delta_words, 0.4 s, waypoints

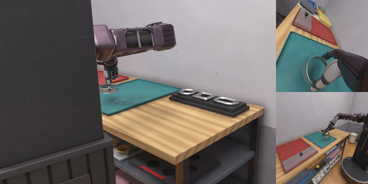R -151 346 1266, 0 100 0, -12 0 99, 81, tips 12 -7 104, 20 87 105, 5 87 106, -8 34 51, -17 34 46. Base. Camera 428, -2 29 96, 100 5 0

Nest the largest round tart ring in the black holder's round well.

R right 96 up 16 near 5 cw 7 close 14t500514502i499492502m500495501r500500498l500500498 B500500500
